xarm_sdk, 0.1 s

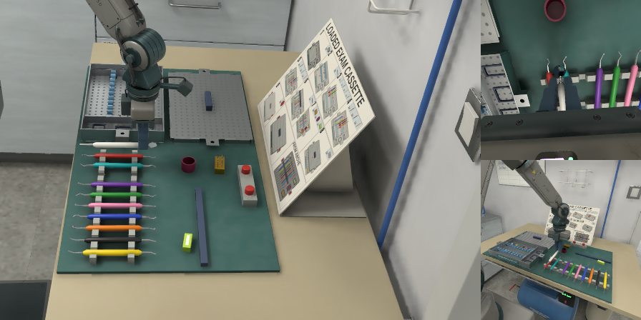R 510 -59 83, 1 0 -100, -2 -100 0, 10. Base. Camera 493 -1229 949, 16 78 -61, 99 -12 10
arm.set_servo_cartesian([509.7, -59.3, 82.7, -180.0, -0.8, -1.2])
arm.set_gripper_position(79)
base.move(0.0, 0.0, 0.0)

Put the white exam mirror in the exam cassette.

arm.set_servo_cartesian([511.3, -2.0, 89.6, -179.9, -1.5, -1.2])
arm.set_gripper_position(1)
base.move(-0.1, 0.0, 0.0)
